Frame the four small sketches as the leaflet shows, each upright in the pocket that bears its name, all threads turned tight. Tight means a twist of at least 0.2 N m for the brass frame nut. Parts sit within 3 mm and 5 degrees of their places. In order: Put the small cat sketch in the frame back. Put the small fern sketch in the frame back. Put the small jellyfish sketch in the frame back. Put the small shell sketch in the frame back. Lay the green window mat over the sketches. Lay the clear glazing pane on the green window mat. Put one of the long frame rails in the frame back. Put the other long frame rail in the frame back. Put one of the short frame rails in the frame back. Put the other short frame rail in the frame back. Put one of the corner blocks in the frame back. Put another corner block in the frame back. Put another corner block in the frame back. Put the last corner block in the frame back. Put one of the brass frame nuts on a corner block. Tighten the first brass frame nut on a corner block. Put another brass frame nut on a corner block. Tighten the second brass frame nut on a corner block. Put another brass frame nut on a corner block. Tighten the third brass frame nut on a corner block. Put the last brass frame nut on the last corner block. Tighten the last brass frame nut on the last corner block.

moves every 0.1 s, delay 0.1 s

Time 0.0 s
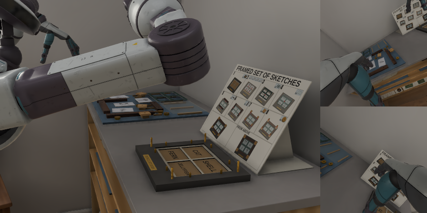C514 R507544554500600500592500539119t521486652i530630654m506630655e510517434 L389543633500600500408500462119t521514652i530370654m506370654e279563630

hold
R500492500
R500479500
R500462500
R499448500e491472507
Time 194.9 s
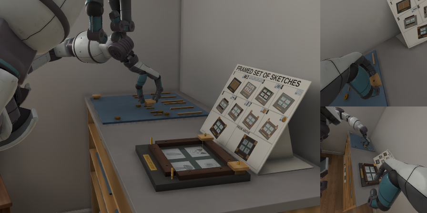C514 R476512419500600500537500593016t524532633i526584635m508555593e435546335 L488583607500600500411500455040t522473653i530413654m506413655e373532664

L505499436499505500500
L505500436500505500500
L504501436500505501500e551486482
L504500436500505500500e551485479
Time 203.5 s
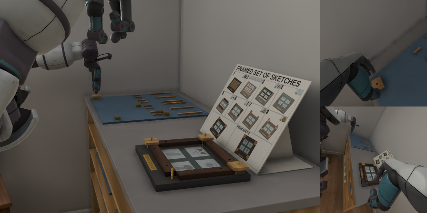C514 R476512419500600500537500593016t524532633i526584635m508555593e435546335 L413591713501600500514500401056t521480653i529404655m506404655e306553655

hold
Re493496498 L500508499e499493499
L500516499e498494498
L499518499e498498498
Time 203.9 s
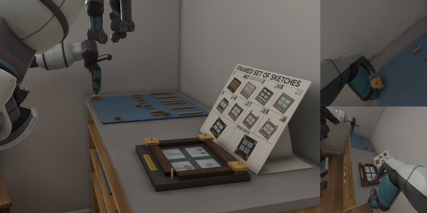C514 R476512419500600500537500593016t524532633i526584635m508555593e433545335 L413594712501600500513500401056t521480653i529404655m506404655e305551655

L499516500e499502499
L500509500
hold
L500499500500500500500
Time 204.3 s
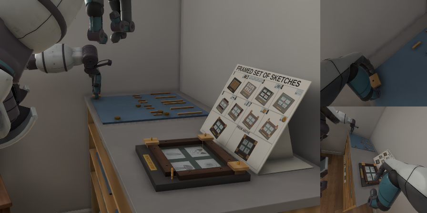C514 R476512419500600500537500593016t524532633i526584635m508555593e433545334 L413599712501600500514500401056t521480653i529404655m506404655e304551655

Lt500497500i500502500m500502500
Lt500494500i500505500m500505500
Lm500505500
Lt500496500i500505500m500505500
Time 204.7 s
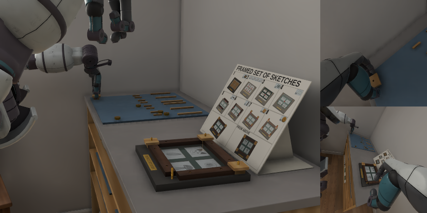C514 R476512419500600500537500593016t524532633i526584635m508555593e433545334 L413598712501600500514500401047t521475653i529408655m506408655e305551655

Lt500496500i500505500m500505500
Li500505500m500505500
Lt500501500i501500500m500501500
Lt500496499i500502499m500501499
Lt501490498i500505499m500502499
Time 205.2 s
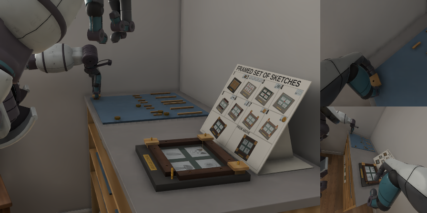C514 R476512419500600500537500593016t524532633i526584635m508555593e433545334 L413598712501600500514500401043t522474653i530412654m506412655e305551655

Lt501487498i500508499m500504499
hold
Lt501488498i500509498m500505499
hold
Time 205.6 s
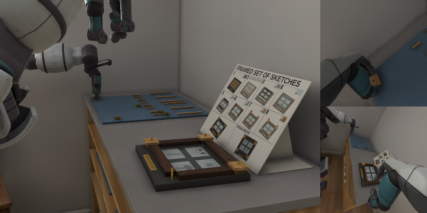C514 R476512419500600500537500593016t524532633i526584635m508555593e433545334 L413598712501600500514500401040t522472653i530412655m506412655e305551655

hold
L500487500
L502473497
L511464486500502500500
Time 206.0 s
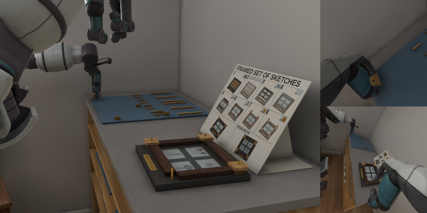C514 R476512420500600500537500593016t524532633i526584635m508555593e433545335 L413593712501600500513500401040t522472653i530413654m506412654e305551655

L522464472500505500500
L531476460500508501500
L537491453500509501500
L539500450499509501500
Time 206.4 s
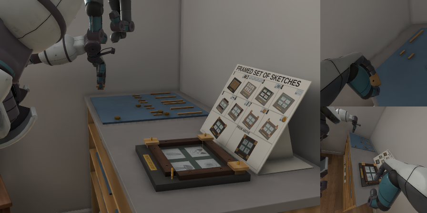C514 R476512419500600500537500593016t524532633i526584635m508555593e433545335 L425582696501600501503500400040t522472653i530413654m506412654e312548658

L539501449499509500500
L538500448499510500500
L538500447499510500500e532491509
Re500501501 L537500447499510500500e534490508
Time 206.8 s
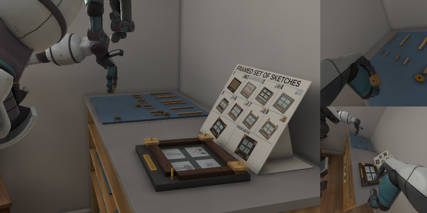C514 R476512419500600500537500593016t524532633i526584635m508555593e432545334 L441582674501600500489500401040t522472653i530413654m506412654e325546662

L535500446499510500500e536489507
L532500445499509500500e538490506
L531500444499509500500e540489505
L529500444500510500500e541489504
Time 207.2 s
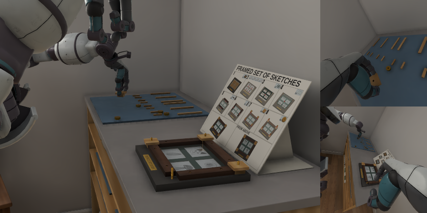C514 R476512419500600500537500593016t524532633i526584635m508555593e433545335 L456583651500600500476500403040t522472653i530413654m506412654e342541665

L528499443499511500500e542489502
L527500442499510500500e546489500
L526500441499510500500e549491498
L524500441499510500500e549491496
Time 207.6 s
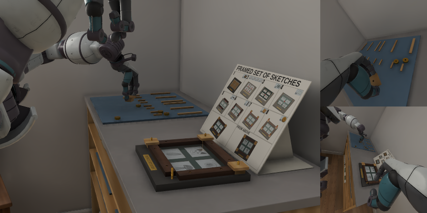C514 R476512419500600500537500593016t524532633i526584635m508555593e433545335 L467583625500600500461500408040t522472653i530413654m506412654e362536666

L522500441499510500500e550490493
L522500440499510500500e552487490
L522500440499510500500e554489487
L523500440500510500500e556491484
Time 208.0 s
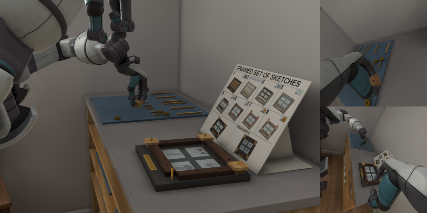C514 R476512419500600500537500593016t524532633i526584635m508555593e433545335 L477583600500600499448500415040t522472653i530413654m506412654e385531661

L522500440500510500500e556490480
L522500440499510500500e554492478
L522500440499510500500e553493475
L522500440499510499500e550478468
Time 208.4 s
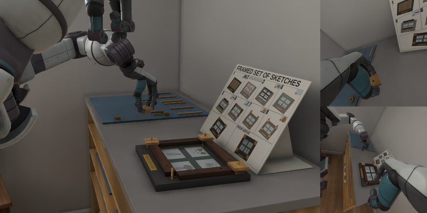C514 R476512419500600500537500593016t524532633i526584635m508555593e433545335 L487583574500600500436499423040t522472653i530413654m506412654e410528651

L522499440499510499500e547473464
L520498440499510500500e546483463
L519500439500511500500e546494463
L518500439499511499500e543496461
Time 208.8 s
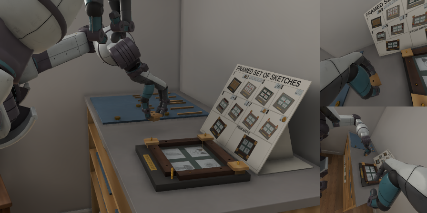C514 R476512419500600500537500593016t524532633i526584635m508555593e433545335 L496583548499600500425499434040t522472653i530413654m506412654e431520635

L516500439499510499500e541496458
L513500439499510500500e538497457
L512500438499510500500e535496456
L510500437499510499500
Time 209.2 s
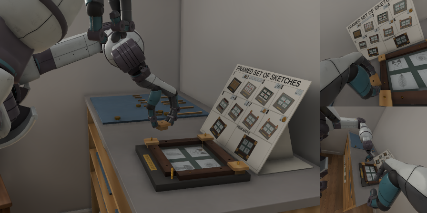C514 R476512419500600500537500593016t524532633i526584635m508555593e433545335 L502583521499600500416499446040t522472653i530413654m506412654e448518617

L509500437500510499500
L506500437500510500500e528499452
L505500437499510500500e524498453
L504499437499510499500e522500451
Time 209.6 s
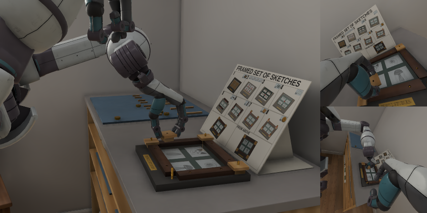C514 R476512419500600500537500593016t524532633i526584635m508555593e433545335 L505583494499600500409499459040t522472653i530413654m506412654e460517595

L503500437499509499500e519499452
L503500439499509499500e516500452
L503502443499509499500e513502455
L503506458499507499500
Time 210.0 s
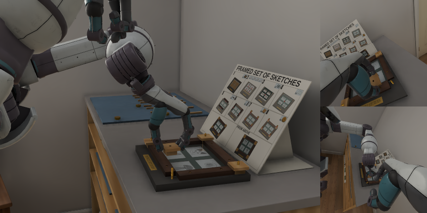C514 R476512419500600500537500593016t524532633i526584635m508555593e434546335 L507583467499600500404499472040t522472653i530413654m506412654e468517574

L501510474499504499500
L501507489
hold
hold
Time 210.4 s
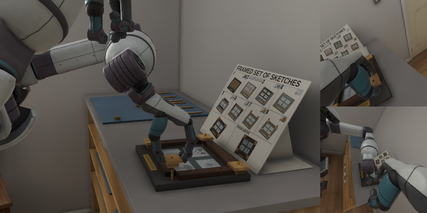C514 R476512419500600500537500593016t524532633i526584635m508555593e434546335 L507586460500600500403499476040t522472653i530413654m506412654e470519568

L500500501
hold
L501501500500501500500
L501502501
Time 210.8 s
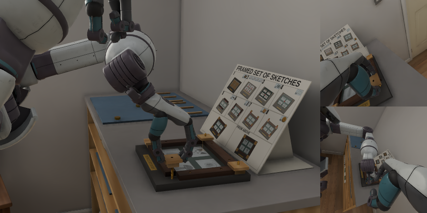C514 R476512419500600500537500593016t524532633i526584635m508555593e434546335 L507586460500600499403500476040t522472653i530413654m506412654e470519568

L501504501500501500500
L500505500
L500506500
L500506500
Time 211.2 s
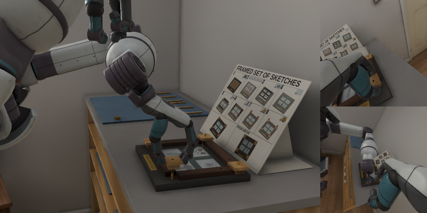C514 R476512419500600500537500593016t524532633i526584635m508555593e434546335 L507588460500600499403500477040t522472653i530413654m506412654e470521569

L500506500
L500506500
L499506500
L499505499
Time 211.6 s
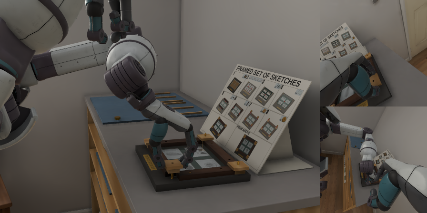C514 R476512419500600500537500593016t524532633i526584635m508555593e434546335 L507591460500600499403499477040t522472653i530413654m506412655e471522569

L500505499
L501505500
L500506500
L500506500
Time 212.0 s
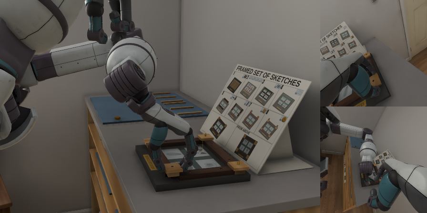C514 R476512419500600500537500593016t524532633i526584635m508555593e434546335 L507593460500600499403500477040t522472653i530413654m506412654e471524568

L500505500
hold
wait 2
Lt500493499i499504499m500503499
Lt500499500i500501500m500501500
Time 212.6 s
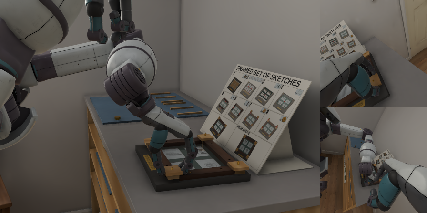C514 R476512419500600500537500593016t524532633i526584635m508555593e434546335 L507594460500600499403500477040t522472653i530413654m506412654e471524568

Lt500501500i500499500m500499500
hold
Lt500501500i500499500m500498500
Li500499500
Lt500504500i500496500m500496500
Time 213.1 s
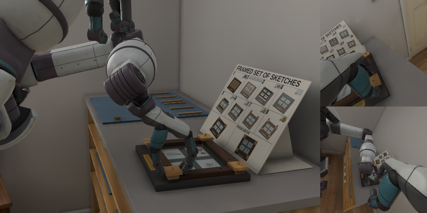C514 R476512419500600500537500593016t524532633i526584635m508555593e434546335 L507594460500600499403500477044t522475653i530411654m506411655e471524568

Lt500503500m500496500
hold
hold
L500495500e499495499
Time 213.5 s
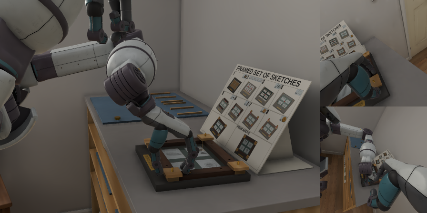C514 R476512419500600500537500593016t524532633i526584635m508555593e434546335 L507594460500600499403500477050t521477653i530407654m505406655e471524568

L500484500e497487500
L500476500
L499474500i500499500
L500479500
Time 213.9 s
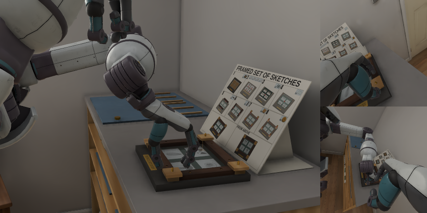C514 R476512419500600500537500593016t524532633i526584635m508555593e433545335 L507587460500600499403500477051t521477653i530407654m505406655e470519569

L500490500
hold
hold
L500500500
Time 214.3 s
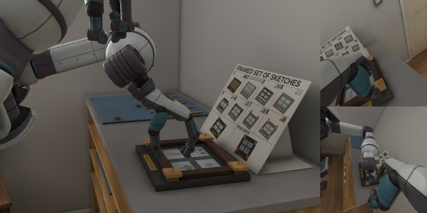C514 R476512419500600500537500593016t524532633i526584635m508555593e433545335 L507583460500600499403500477051t521478653i530406654m505406655e470518569

Lt500501500i500499500
Lt500508501i499491502m500509496
Lt500520502i496481502m501531475
Lt500526501i493470499m502535456
Lt500527497i493478497m503525450
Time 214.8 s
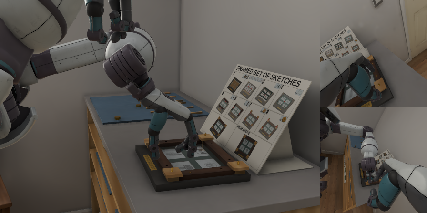C514 R476512419500600500537500593016t524532633i526584635m508555593e433545335 L507583460500600499403500477066t521497655i526385657m507437629e470518569

Li496485496m502509470
Lm501503487
Lm500501493
hold
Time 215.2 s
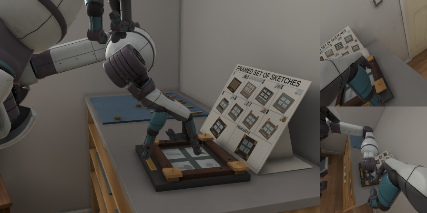C514 R476512419500600500537500593016t524532633i526584635m508555593e433545335 L507583460500600499403500477084t521513652i522373654m509446597e470518569

hold
hold
L500500513500498500500t500492502i499503501
L500500528500496500500t500489501i499506501e494496523
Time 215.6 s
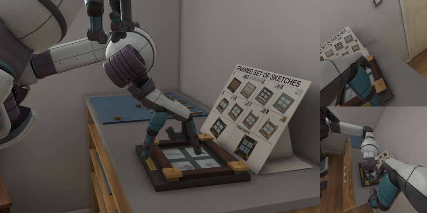C514 R476512419500600500537500593016t524532633i526584635m508555593e433545335 L507583462500600499403500476082t521512652i522373654m508446593e469518570

L500499545500494500500t500487501i500509501
L500499556500492500500t500488500i500509500
L500499562500491500500t500489500i500506499e483500550
L500499563500491501500t500489500i500503498e480499549
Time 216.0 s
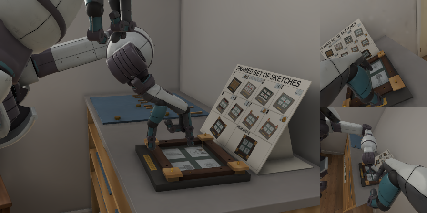C514 R476512420500600500537500593016t524532633i526584635m508555593e433545335 L507583484501600499406500466059t522495653i521387656m508446593e463518589

L499499563501490501500t500490497i500504499e478499548
L499500563501490500500t501490490i500507500e476501547
L499500563501491500500t502489483i500510496e473501547
L499500564501491501500t502492484i501510490e470501547
